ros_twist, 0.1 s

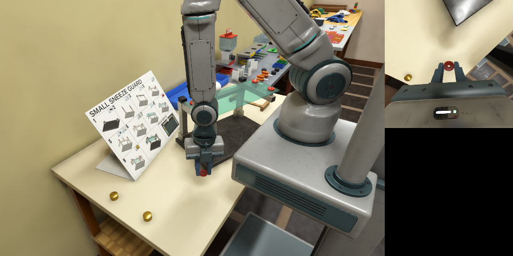R 279 188 93, 1 1 -100, -72 -70 -1, 26. Base. Camera -33 638 630, 51 -65 -56, -80 -61 -2

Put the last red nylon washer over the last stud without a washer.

twist: {linear: {x: 0.083, y: -0.020, z: 0.212}, angular: {x: 0.00, y: -0.03, z: 0.81}}
gripper: {position: 0.000}
cmd_vel: {linear: {x: 0.000, y: 0.000}, angular: {z: 0.00}}
